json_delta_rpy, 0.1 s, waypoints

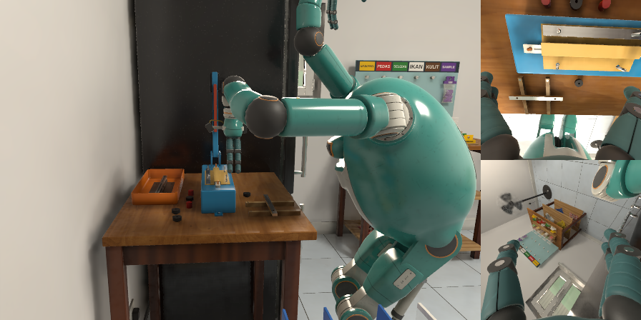R 119 -243 624, -49 -50 -71, 70 26 -66, 126, tips 0 -75 146, 12 74 147, -12 74 147. L 484 126 122, 3 0 -100, 22 -98 1, 126, tips 0 99 128, 12 -99 131, -12 -99 131. Base. Camera 307 1211 381, 13 -97 -21, -99 -14 1

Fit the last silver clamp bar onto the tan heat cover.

{"right": {"position": {"x": 0.3, "y": -0.1, "z": -0.2}, "thumb": {"thumb_x": 0.0, "thumb_y": 0.1, "thumb_z": 0.0}}, "left": {"position": {"x": -31.9, "y": 11.1, "z": -1.1}, "rotation": {"roll": -0.5, "pitch": 2.4, "yaw": 1.2}, "thumb": {"thumb_x": 0.0, "thumb_y": 0.2, "thumb_z": -0.2}, "index": {"index_x": 0.0, "index_y": -0.1, "index_z": -0.4}, "middle": {"middle_x": 0.0, "middle_y": 0.8, "middle_z": 0.0}}, "base": {"forward": 0.2, "left": -0.2, "turn_left": 0.0}}
